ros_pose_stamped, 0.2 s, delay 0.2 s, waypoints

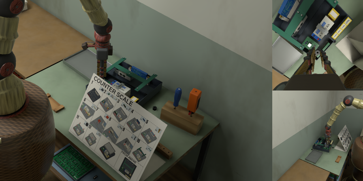R 527 -179 137, 0 0 -100, -91 -42 0, 18. Base. Camera -845 -790 1367, 72 22 -66, 36 -93 8
pose: {position: {x: 0.5269, y: -0.1792, z: 0.1368}, orientation: {x: 0.842, y: -0.539, z: -0.002, w: 0.002}}
gripper: {position: 0.0176}
base: {forward: 0.0000, left: 0.0000, turn_left: 0.000}

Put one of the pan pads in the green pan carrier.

pose: {position: {x: 0.5803, y: -0.1721, z: 0.1603}, orientation: {x: 0.666, y: -0.746, z: 0.000, w: -0.002}}
gripper: {position: 0.0097}
base: {forward: 0.0007, left: 0.0007, turn_left: 0.000}
